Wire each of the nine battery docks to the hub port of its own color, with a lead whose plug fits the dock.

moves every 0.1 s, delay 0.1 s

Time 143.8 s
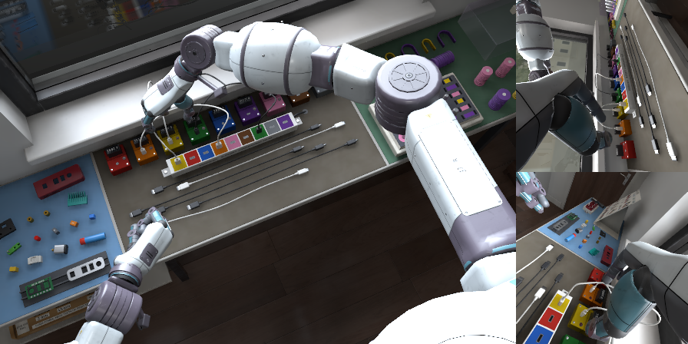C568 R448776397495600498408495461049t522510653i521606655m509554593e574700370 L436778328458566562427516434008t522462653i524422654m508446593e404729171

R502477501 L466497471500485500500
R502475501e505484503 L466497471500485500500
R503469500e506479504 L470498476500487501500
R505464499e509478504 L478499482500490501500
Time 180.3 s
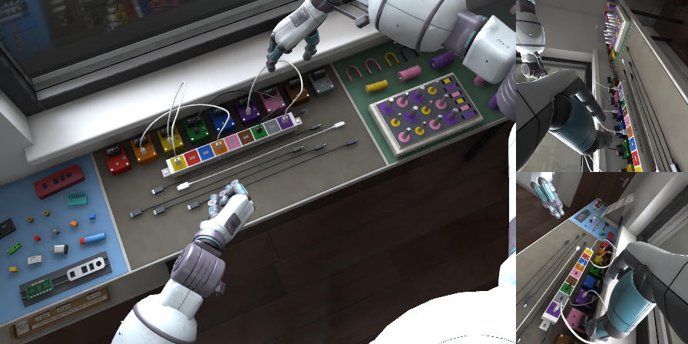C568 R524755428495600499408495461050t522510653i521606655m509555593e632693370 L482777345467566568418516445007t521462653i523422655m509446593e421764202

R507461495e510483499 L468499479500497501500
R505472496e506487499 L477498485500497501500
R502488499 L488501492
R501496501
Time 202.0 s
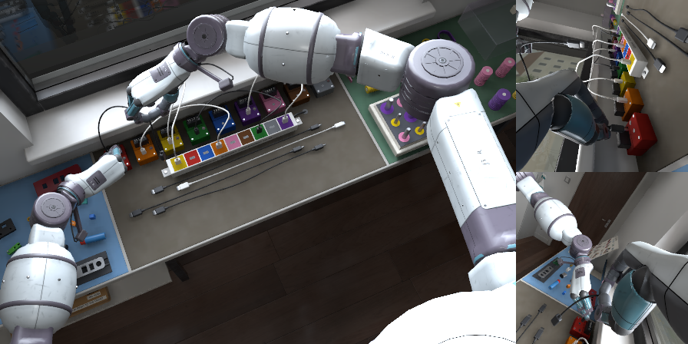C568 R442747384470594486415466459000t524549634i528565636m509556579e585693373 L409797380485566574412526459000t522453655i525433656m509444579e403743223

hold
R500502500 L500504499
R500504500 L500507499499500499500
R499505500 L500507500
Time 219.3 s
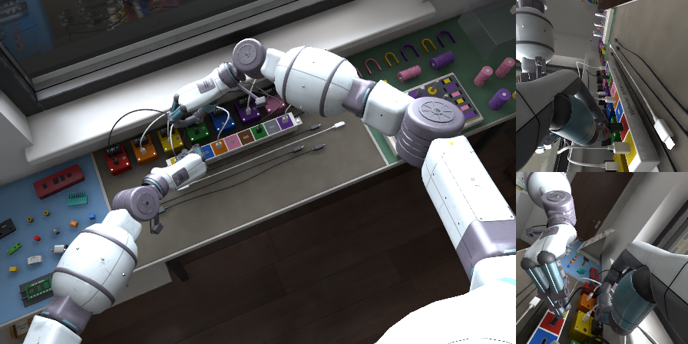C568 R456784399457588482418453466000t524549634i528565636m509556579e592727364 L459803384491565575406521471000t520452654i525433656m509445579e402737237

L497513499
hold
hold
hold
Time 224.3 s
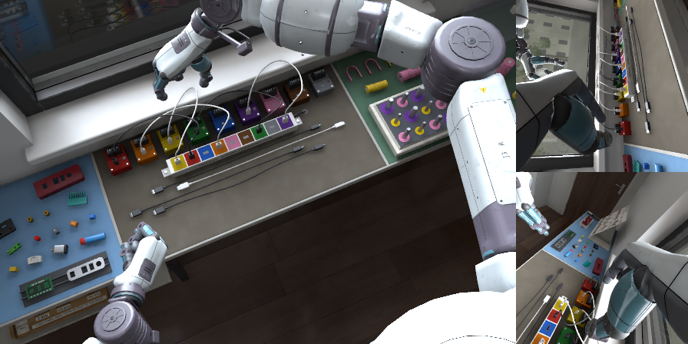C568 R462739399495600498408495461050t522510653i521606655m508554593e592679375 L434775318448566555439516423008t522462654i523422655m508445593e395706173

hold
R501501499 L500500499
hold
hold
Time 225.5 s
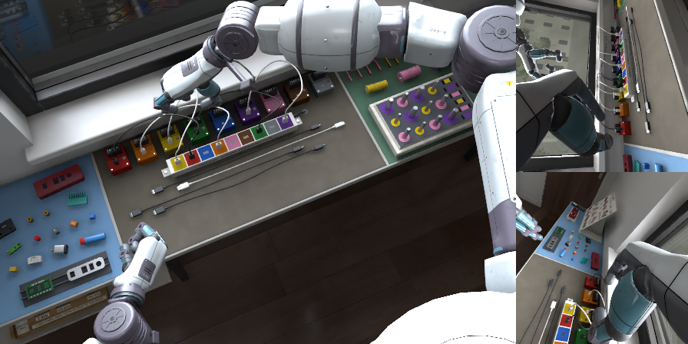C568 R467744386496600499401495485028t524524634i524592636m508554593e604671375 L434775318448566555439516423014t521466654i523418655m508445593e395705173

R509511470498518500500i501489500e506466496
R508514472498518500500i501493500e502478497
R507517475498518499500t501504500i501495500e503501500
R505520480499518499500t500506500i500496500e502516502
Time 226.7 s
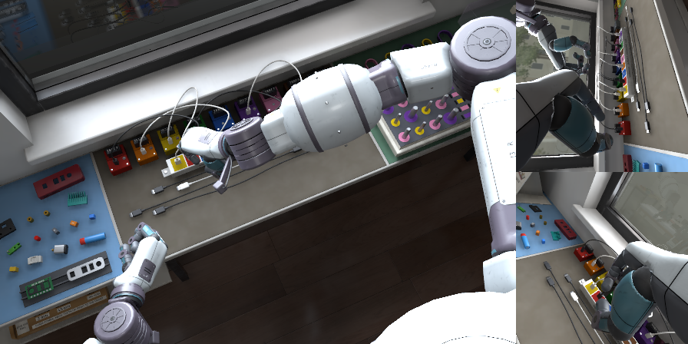C568 R472773365496600498421498562006t524539633i527575635m508554593e602682375 L434775318448566555439516423014t521466653i523418655m508445593e395706173

R498537500500518500500t500501501m500500501e482533497
R498538500500518499500e481533495
R497537500500519499500e479532494
R497537500500519499500e479532492
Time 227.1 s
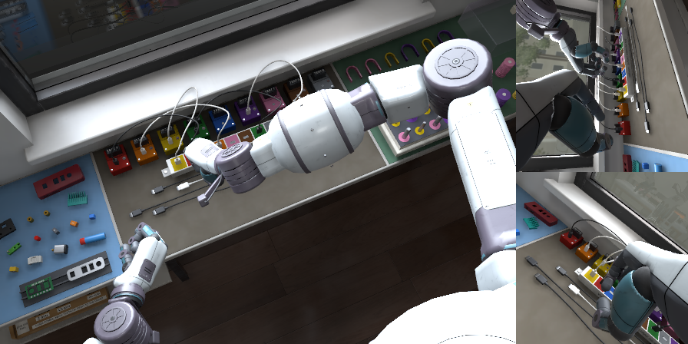C568 R471789365495600498441499581004t524540633i527576635m508554592e595696374 L434775318448566555439516423014t521466653i523418655m508445593e395706173

R498539499499518499500e479533491
R498539500499515499500e481531490
R499541500500512499500e483530490
R499535499500508500500e488524491
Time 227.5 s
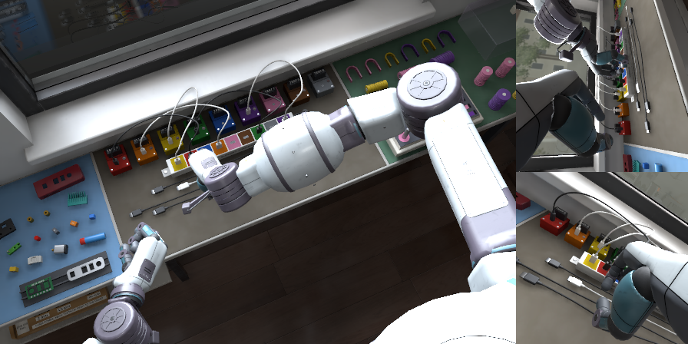C568 R469805365495600497464501593004t524540633i527576635m508554593e587709370 L434775318448566555439516423014t521466653i523418655m508445593e395706173

R500526500e493517494
R500513501501501500500
hold
hold
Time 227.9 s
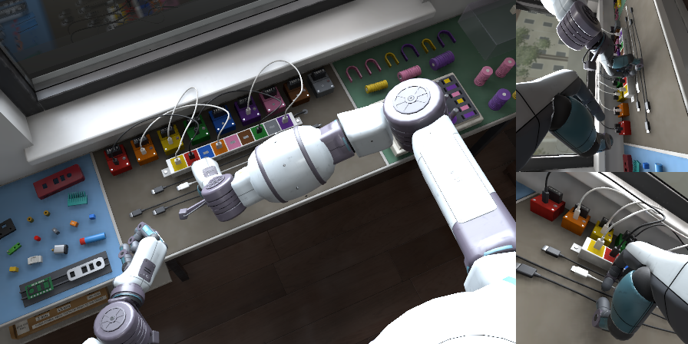C568 R469816365495600498471501596004t524540633i527576635m508554593e583717367 L434775318448566555439516423014t521466653i523418655m508445593e395706173

hold
R500504498500497500500
R501507496500495500500
R502508495
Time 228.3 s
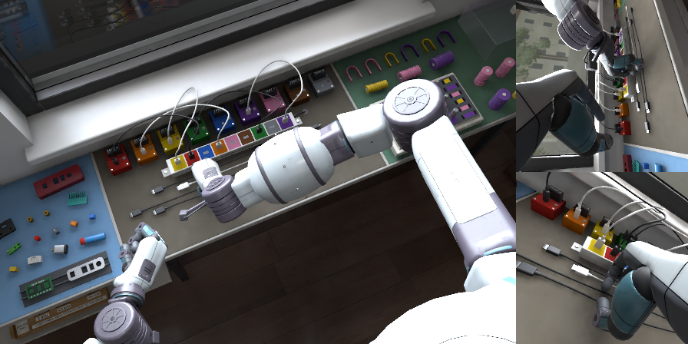C568 R469817365495600498469500595004t524540633i527576635m508554593e583717367 L434775318448566555439516423014t521466653i523418655m508445593e395706173

R502506495
R502505495
R501505495
hold
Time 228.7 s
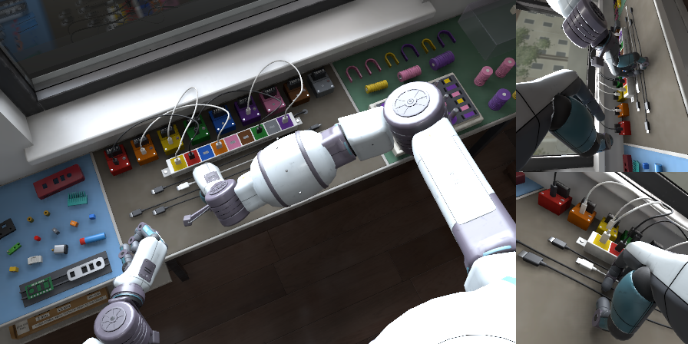C568 R470819363495600498467500594004t524540633i527576635m508554593e584719367 L434775318448566555439516423014t521466653i523418655m508445593e395706173

hold
hold
R501502498t500502500i500499501
Rt500505500i501496501
R501502498
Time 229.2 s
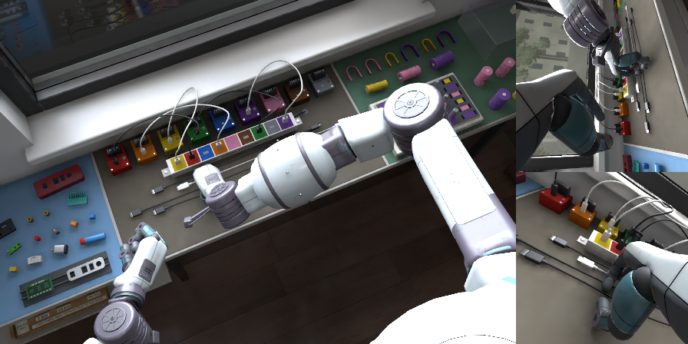C568 R470820363495600498467500594004t524541633i526577635m508554593e584719367 L434775318448566555439516423014t521466653i523418655m508445593e395706173

R501502498t500504500i501495500
R501502498t500503500i500495500
R500502498i500495500
Rt500503500i500496500
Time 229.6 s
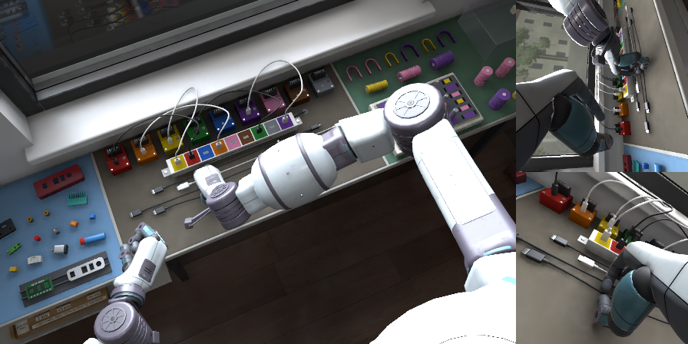C568 R470820362495600498467500594000t524546633i528572635m508554593e584719367 L434775318448566555439516423014t521466653i523418655m508445593e395706173

Rt500503500i500496500
Rt500504500i501496500
Rt500504500i501496500
Rt500504500i501496500
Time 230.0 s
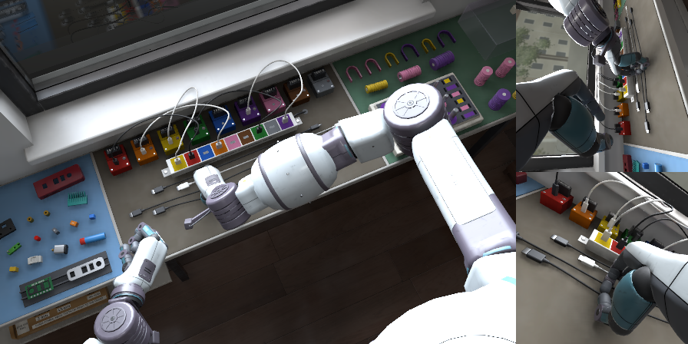C568 R470820362495600498467500594000t524549633i528568635m508554593e584720366 L434775318448566555439516423014t521466653i523418655m508445593e395706173

R500501499t500504500i500496500
R500499499t500500499i499500500
R502494500t500504497i500496497m500500499e501493502
R506486501500499500500t501509495i502491495m500500496e507487505
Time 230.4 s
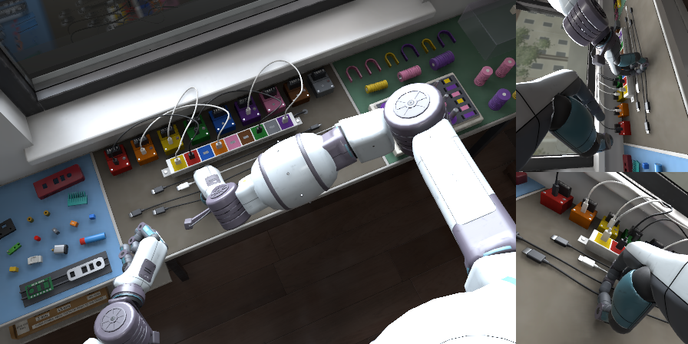C568 R470820361495600498467500594000t524551635i528567636m508554593e584719367 L434775318448566555439516423014t521466653i523418655m508445593e395706173

R513477504500496500500t501512494i502489494e517481508
R523473506500490500500m500500496e531475511
R531469511500486500500t501512493m500500496e542467512
R535468513500483500500m500500496e548464510
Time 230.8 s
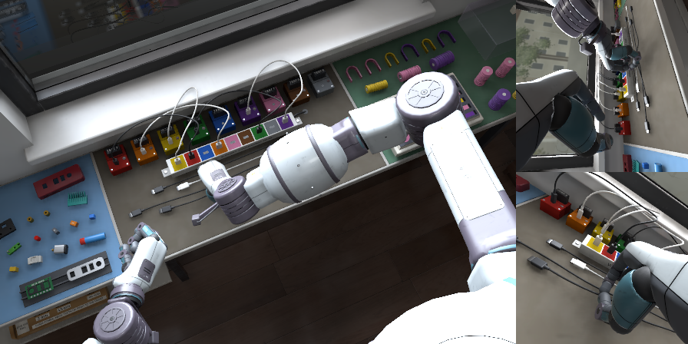C568 R476811363495600498460500592000t524551634i527567636m508554589e592712370 L434775318448566555439516423014t521466653i523418655m508445593e395706173

R536469513500482499500m500500496e550463507 L505501502
R536469512500481499500m500500496e550462504 L514501507500503500500
R535469512500481500500m500500496e550461501 L525501513500507500500
R535469513500481500500m501500496e548460498 L537502520500511500500
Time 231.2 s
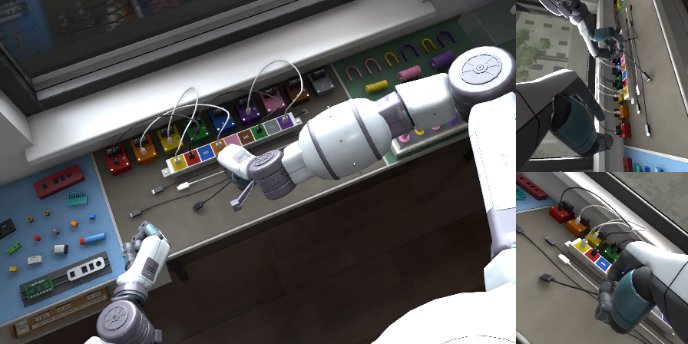C568 R491798368497600499438499578000t524551634i527567636m508555583e612696373 L437775320449566556437516424014t521466653i523418655m508445593e395709174

R536469514500481500500m500501497e546459495 L545502524500513500500
R536468514499482500500e543457492 L547501526499513500500
R536468513499482500500m500501499e539454489 L547502526499513500500
R535468513500482499500e536456487 L547502526500514500500
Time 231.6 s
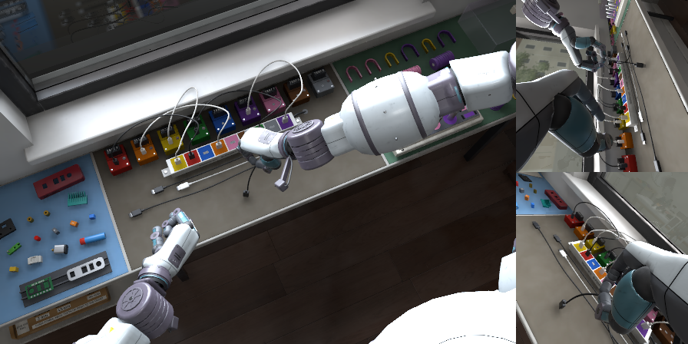C568 R506785373497600499419499559000t524551634i527567636m509555579e632679371 L455776329459566563425515436014t521466653i523418655m508445593e397723184

R534469513500481499500e534461485 L547502524500514499500
R533471512499482499500 L545502523500513499500
R532471513500483500500 L542501523500512500500
R528474512500486500500e514459486 L538501521499511500500
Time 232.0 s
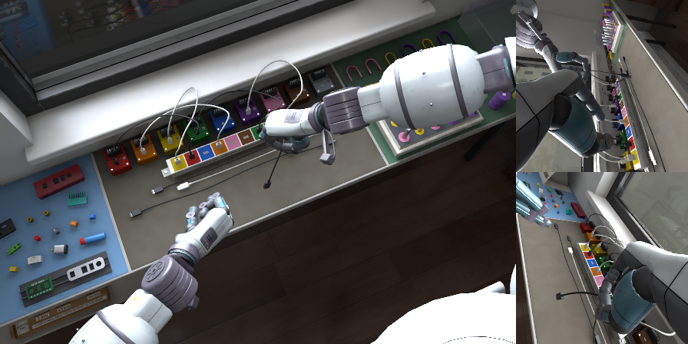C568 R521772378499600499406499535000t524551634i527567636m509556579e646662365 L475777340472565570414516452014t521466653i523418655m508445593e399734201

R524478511500488499500e522485487 L533501518499510499500
R524479510500487499500e534513486 L532502518500510499500
R529474512500485499500e544534483 L539501522500511500500
R535470513500483500500e542534481 L545501525500512500500
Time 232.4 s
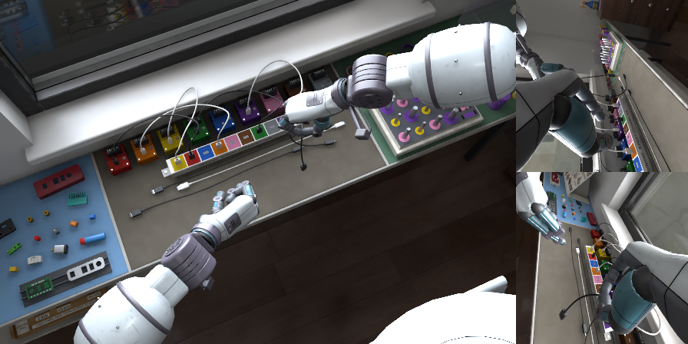C568 R532761383499600500401499515000t524551634i527567636m509556579e657655359 L491777349483566574408516465014t521466653i523418655m508445593e400738217

R537468514500482500500 L548501527500513500500
R534465514500482500500 L547500527500512499500
R529463511499483499500 L546500527499510499500
R524460509500484499500e509496492 L545500527499509500500
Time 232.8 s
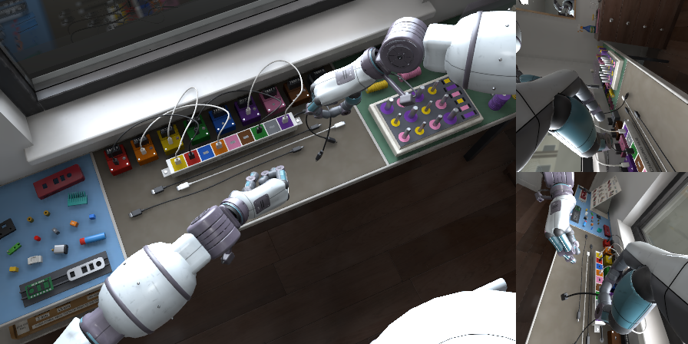C568 R547748388499600500401499490000t524551634i528567636m509556579e673665351 L512778360497565576403515482014t521466653i523418655m508445593e405741239

R518456507500486499500e504490495 L546498528500508500500
R512455506500489499500e500487498 L547497528500506500500
R507457503499491498500e495488502 L546499527499504500500
R502457502500493499500e494486502 L542496527
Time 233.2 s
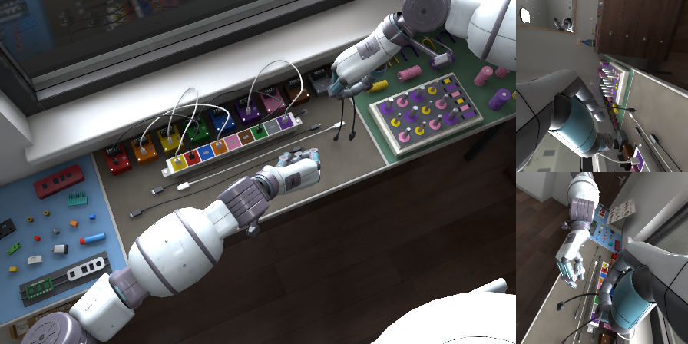C568 R555730391499600501405499469000t524551634i528567636m509556579e676662348 L532777372505566575401515493014t521466653i523418655m508445593e415743261

R500464501500495499500 L533495522500501499500
R499475500500497499500 L524498514
R499487500 L511499507
L503499502501500500500
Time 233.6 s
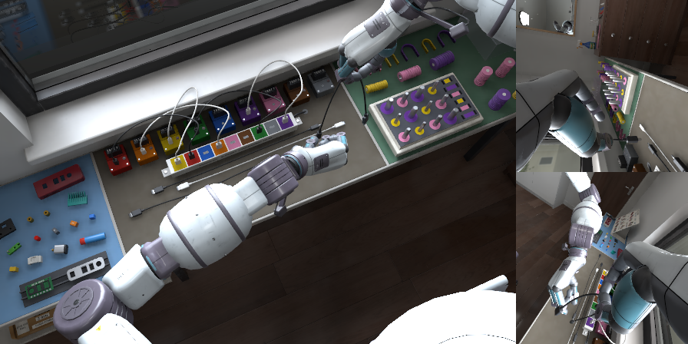C568 R556715391500600501408500462000t524551634i528567636m509556579e674658348 L547776382507566575401516495014t521466653i523418655m508445593e426746275

hold
hold
hold
hold
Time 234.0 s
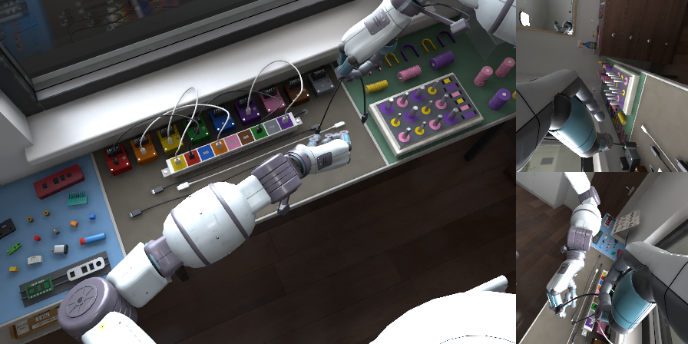C568 R555714391500600501408500462000t524551634i528567636m509556579e674657348 L547776382507566575401516495014t521466653i523418655m508445593e427747275

hold
hold
hold
hold
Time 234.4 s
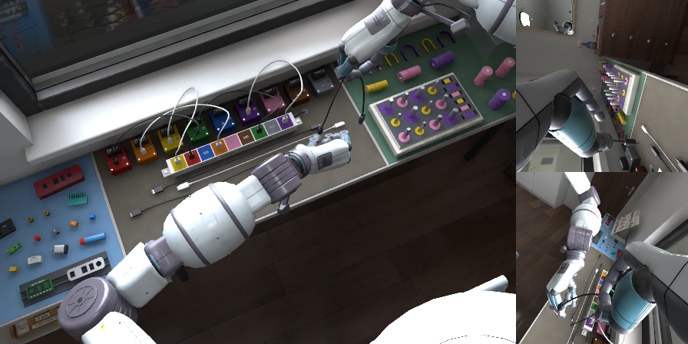C568 R555714391500600501408500462000t524551634i528567636m509556579e674657348 L547776382507566575401516495014t521466653i523418655m508445593e427747275

hold
hold
hold
hold
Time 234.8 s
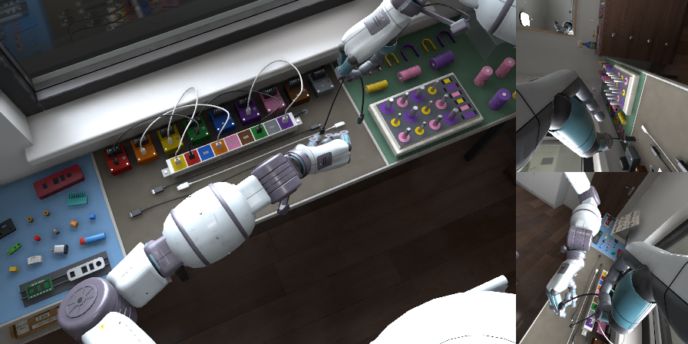C568 R555714391500600501408500462000t524551634i528567636m509556579e674657348 L547776382507566575401516495014t521466653i523418655m508445593e427747275

hold
hold
hold
hold
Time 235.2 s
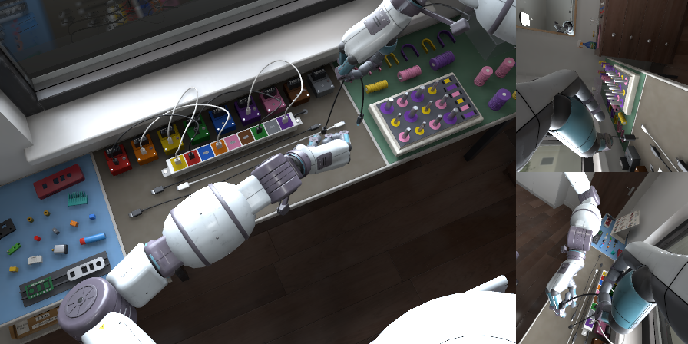C568 R555714391500600501408500462000t524551634i528567636m509556579e674657348 L547776382507566575401516495014t521466653i523418655m508445593e427747275

hold
hold
hold
hold
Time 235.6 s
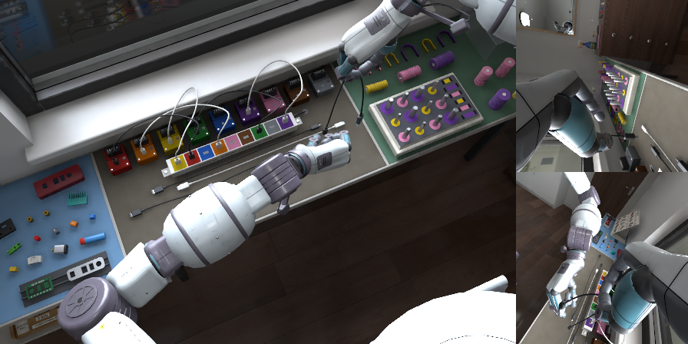C568 R555714391500600501408500462000t524551634i528567636m509556579e674657348 L547776382507566575401516495014t521466653i523418655m508445593e427747275

hold
hold
hold
hold
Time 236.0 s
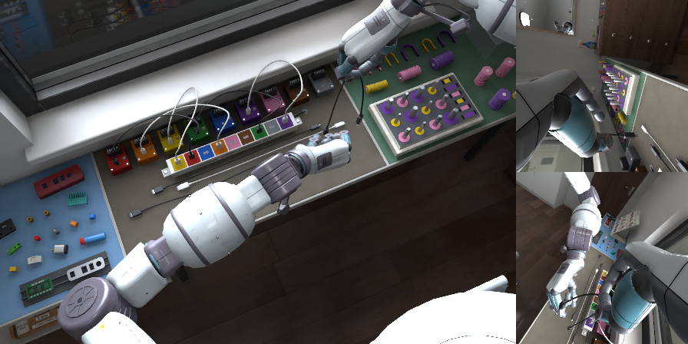C568 R555714391500600501408500462000t524551634i528567636m509556579e674657348 L547776382507566575401516495014t521466653i523418655m508445593e427747275

hold
hold
hold
L501506505
L503513511
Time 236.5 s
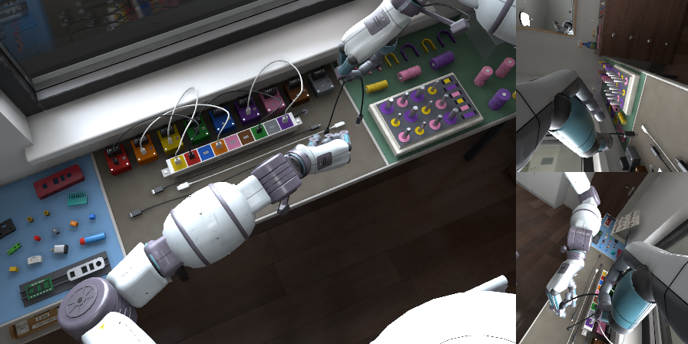C568 R555714391500600501408500462000t524551634i528567636m509556579e674657348 L547776382507566575401516495014t521466653i523418655m508445593e427747275

L505519517
L506521519
L505519517
L504513512
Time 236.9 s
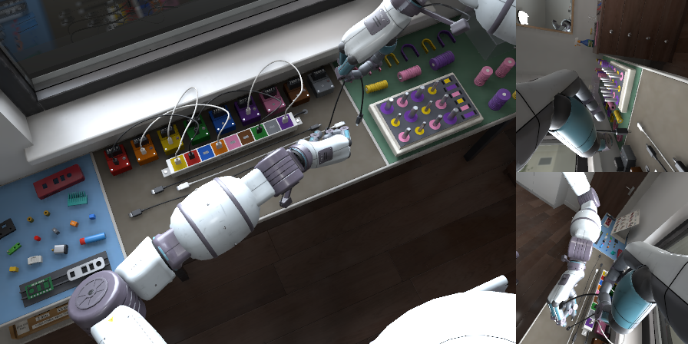C568 R555714391500600501408501462000t524551634i528567636m509556579e674657348 L550784389507566575401516496014t521466653i523418655m508445593e431748279

L501507505500499500500
L500502501
hold
hold
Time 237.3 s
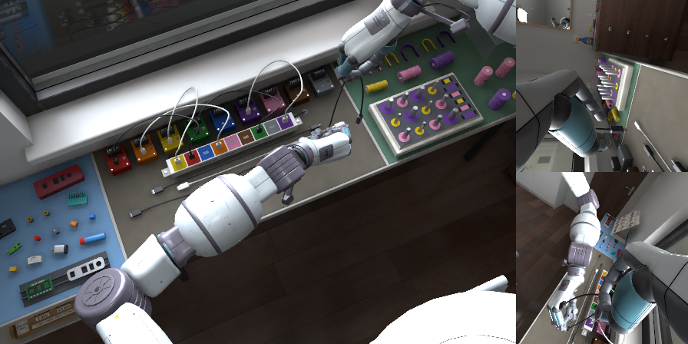C568 R555714391500600501408501462000t524551634i528567636m509556579e674657348 L550787392506566575401516495014t521466653i523418655m508445593e433749280

hold
hold
hold
hold
L503503505499500501500t500497500i500503500
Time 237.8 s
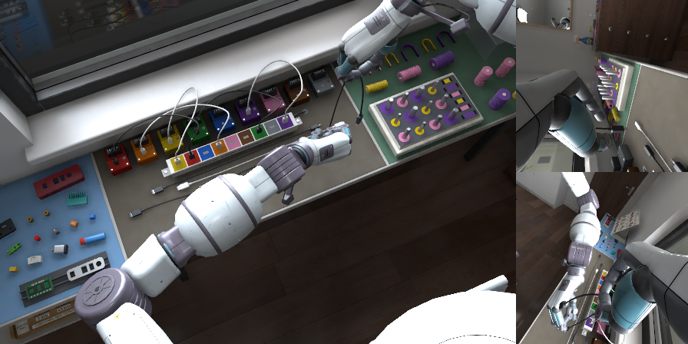C568 R555714391500600501408500462000t524551634i528567636m509556579e674657348 L550787392506566575401516495014t521466653i523418655m508445593e433749280

L506505509t500494500i501506500
L505505511499499501500
L502505509t500495500i501506500
L501502506t500495500i501505500
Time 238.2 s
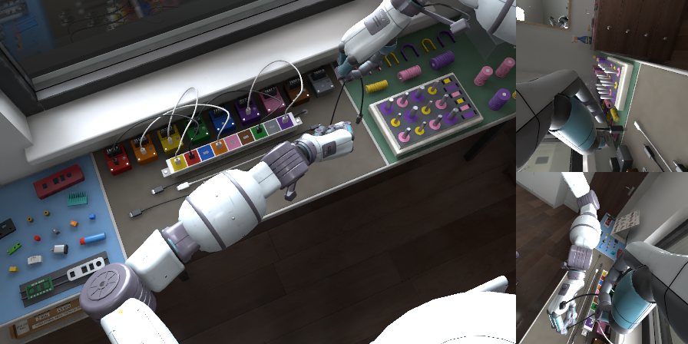C568 R555714391500600501408501462000t524551634i528567636m509556579e674657348 L552789395505567574401514494007t522461654i524423655m508445593e436749283

Lt500495500i501505500
L499500501t500495500i501506500
L500501501t500495500i500505500
Lt500495500i500506500
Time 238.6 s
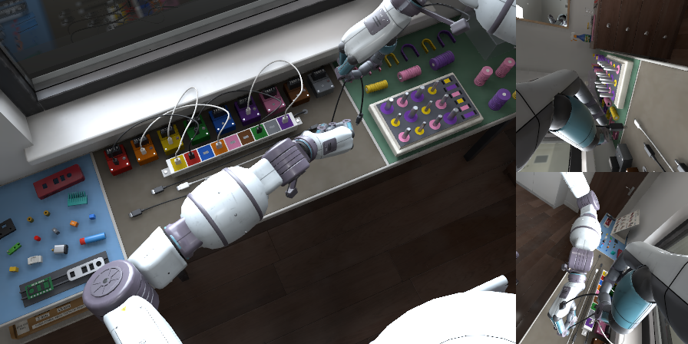C568 R555714391500600501408501462000t524551634i528567636m509556579e674657348 L552789396505567574401514494000t522456654i525429655m508445593e437749284

Li500504500
Lt500495498i501506498m500501499
Lt501490497i502510497m501501496
hold
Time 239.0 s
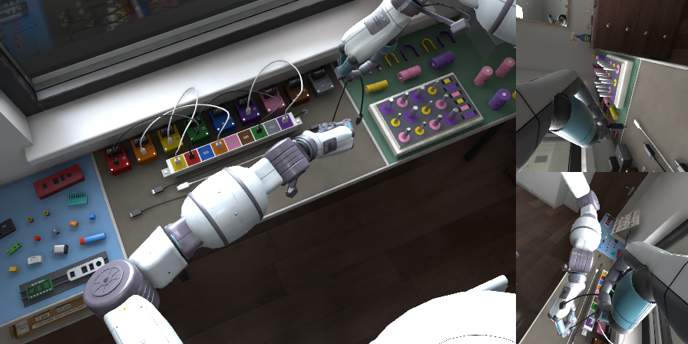C568 R556714391500600501408500462000t524551634i528567636m509556579e674657348 L552790397505567574401514494000t522454654i524432656m508445593e437749284

R498501501 L496498499m500500496
R494505504499499501500 L486495497500498500500m500500496
R488510507498499503500 L474491495501495500500i501510497m500500496
R482514510498499504500 L462489493501492500500t500490497m500500496
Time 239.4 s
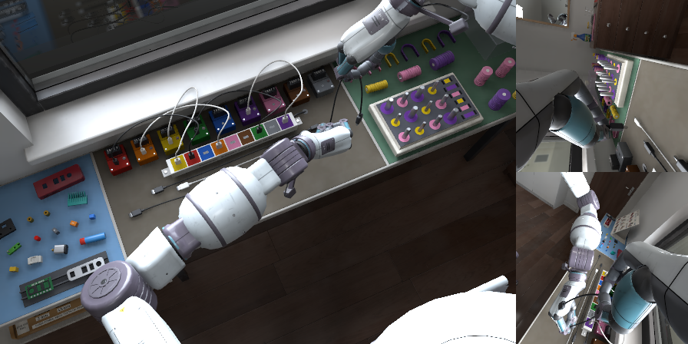C568 R555714392500600500408500461000t524551634i528567636m509556579e673658349 L550788396504567574401514492000t522453654i525433656m509446588e435748283

R479516512498500505500 L454485492502490500500m500500496
R478517513498499505500 L451483491502490500500m500500496
R478519513498499505500e482507513 L451484490502490501500
R478518513498500505500 L452483491502490501500m500499497
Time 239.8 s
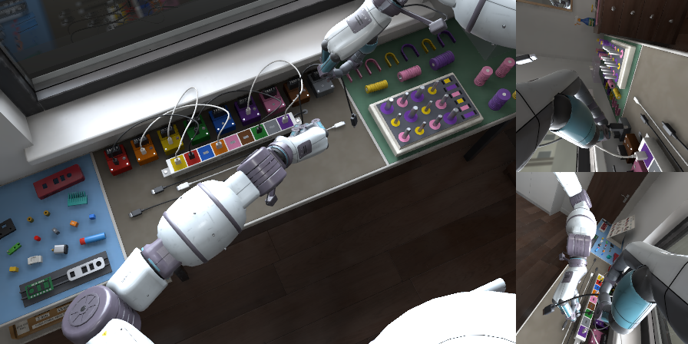C568 R546721396493600497409492460000t524551634i528567636m509556579e667662354 L531783393494565575403515480000t522453654i525433656m509446583e427751270

R478518514498500505500 L452485492502490500500
R478518513498499505500 L451485495502490500500
R478518513498499505500 L451489501501491500500
R478518513498500505500 L452493513501493500500
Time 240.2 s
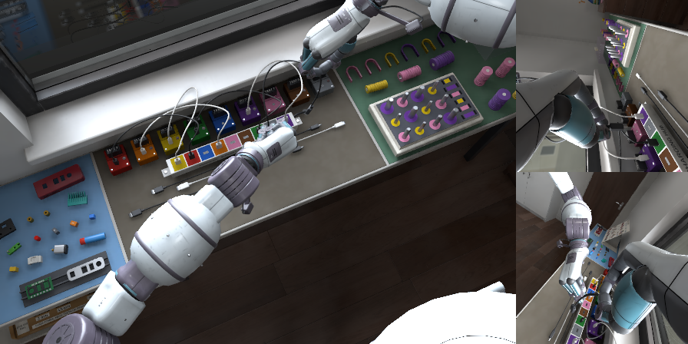C568 R536729402486599493410484459000t524551634i528567636m509556579e658666360 L510776389483563575407515466000t522453654i525433656m509445580e418750257

R479518514499500505500e481513510 L456500525501495500500
R479519514499499505500e480513510 L462506534
R479518513498499505500e479517510 L469513536
R480518512498500505500e482525508 L475523533
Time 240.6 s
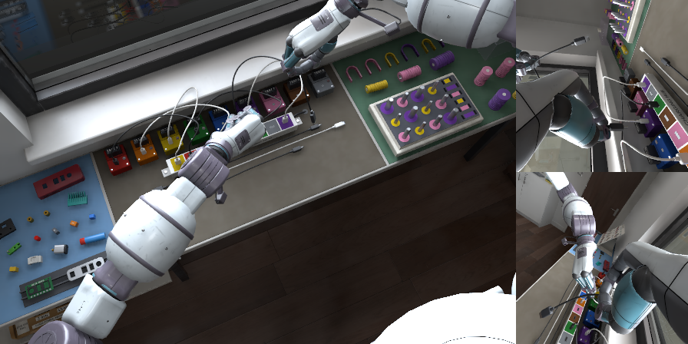C568 R526736407479597490412477459000t524551634i528567636m509556579e649672365 L490775398477562575410515460000t522453654i525433656m509445580e413744257

R481515512498500505500e484529506 L481530526
R482514511499499505500e483530505 L488536517
R484514509499500504500e484526504 L493538509
R487510507499500503500e487517503 L497531505
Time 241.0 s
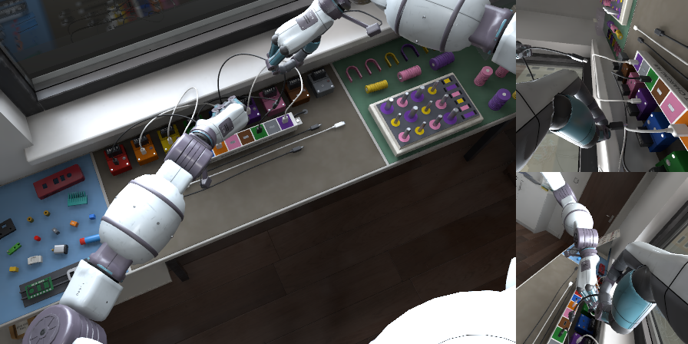C568 R518743413473595486414469459000t524551634i528567636m509556579e641684368 L482788410477563574410515460000t522453654i525433656m509445580e415742262

R492507505 L499522502
R496504502500500501500 L501511500
L501503499
hold
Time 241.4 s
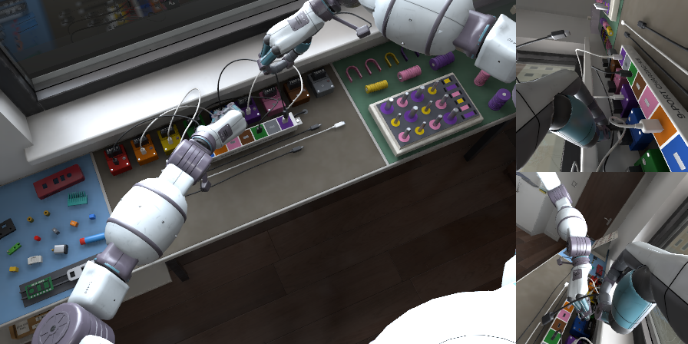C568 R513746415470594485415467459000t524551634i528567636m509556579e637689369 L481797411477563575410515460000t522453654i525433656m509445580e417745263

hold
R500501500
hold
R499500501 L499500501
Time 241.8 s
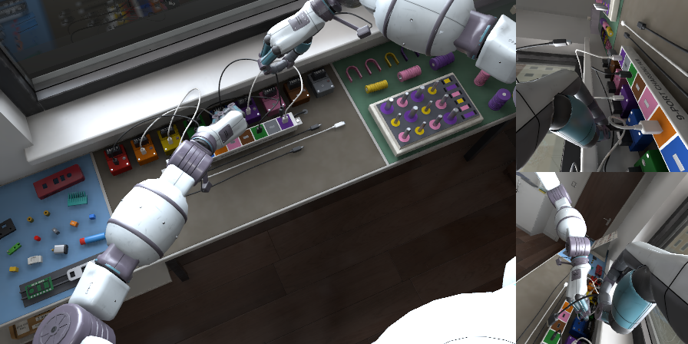C568 R513746415470594485415466459000t524551634i528567636m509556579e637689369 L481797411477562575410515460000t522453654i525433656m509445580e418745263

hold
hold
hold
hold
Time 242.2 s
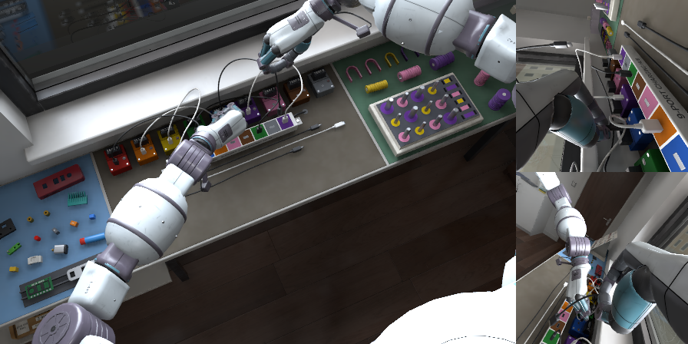C568 R513746415470594485415466459000t524551634i528567636m509556579e637689369 L481797411477563575410515460000t522453654i525433656m509445580e417745263

hold
hold
hold
hold
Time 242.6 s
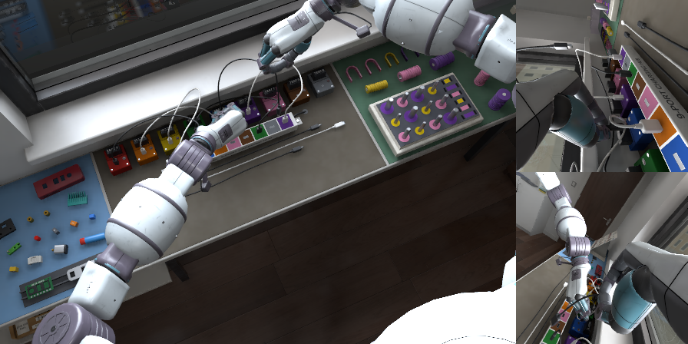C568 R513746415470594485415466459000t524551634i528567636m509556579e637689369 L481797411477563575410515460000t522453654i525433656m509445580e417745263

R500501500 L499502500500500499500
R500502500e500507500 L499503501499500498500
R500503500e500511499 L499504501499500497500
R500504500e500510499 L499505500500500497500
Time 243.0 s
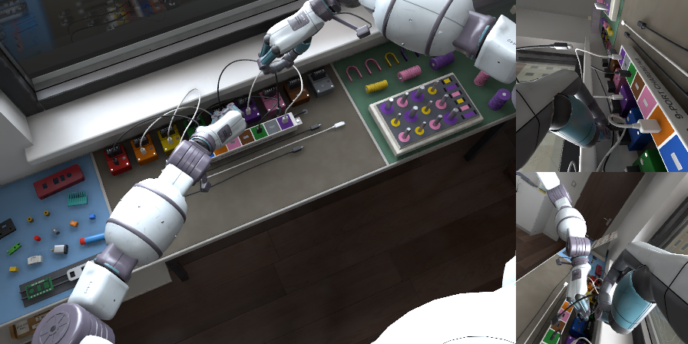C568 R513747415470594485415466459000t524551634i528567636m509556579e637690369 L481798411478563574410516460000t522453654i525433656m509445580e417744263

R500503500 L499505500
R500504500 L499506500
R500503500 L499505500
R500503500 L499506500
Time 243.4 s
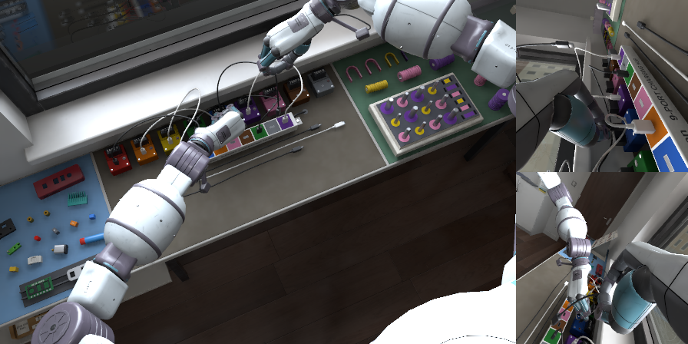C568 R513748415470594485415466459000t524551634i528567636m509556579e637693369 L481800411480564574410519460000t521453654i525433656m509445580e417744264

R500504500 L499507499
L499508499
L498510499
L498511499
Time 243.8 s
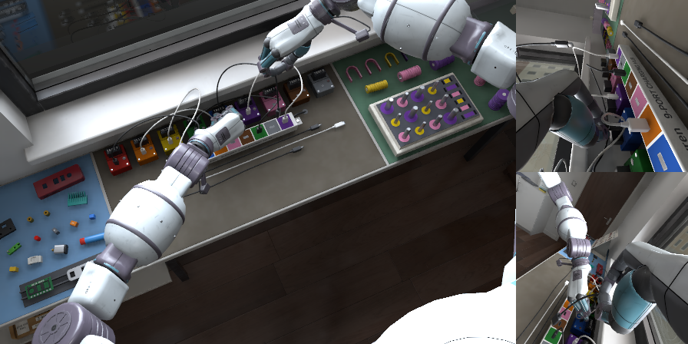C568 R513749415470594485415466459000t524551634i528567636m509556579e636694369 L480802411480564575410519460000t520453654i525433656m509445580e417745263

L498511499
L498513499
L497514499
L497515499
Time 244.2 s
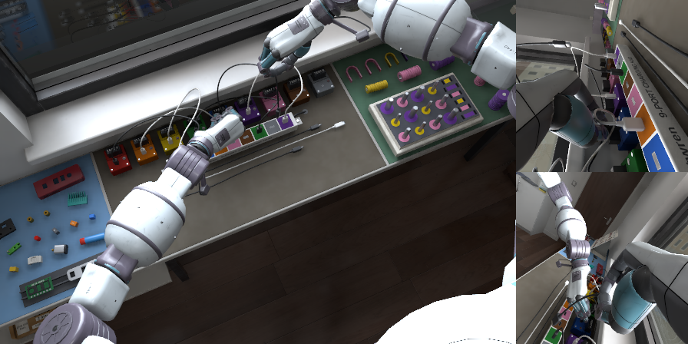C568 R513749415470594485415466459000t524551634i528567636m509556579e636694369 L480803411480563575410520460000t518451653i524431656m509445580e418745263

R499500502 L497514499
hold
R499500502
hold
